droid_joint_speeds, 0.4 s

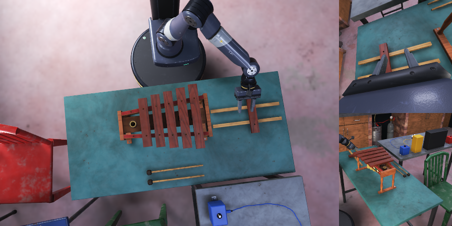R joints -48 25 87 -54 44 81, 515 318 122, 76 0 -65, -1 -100 0, 50. Torso joints 286. Base. Camera 614 -73 1306, -11 2 -99, 12 99 0

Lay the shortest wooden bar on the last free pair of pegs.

[-0.19, 0.39, -0.24, -0.14, 0.06, 0.32, 0.55, 0.000, 0.000, 0.000, 0.000]
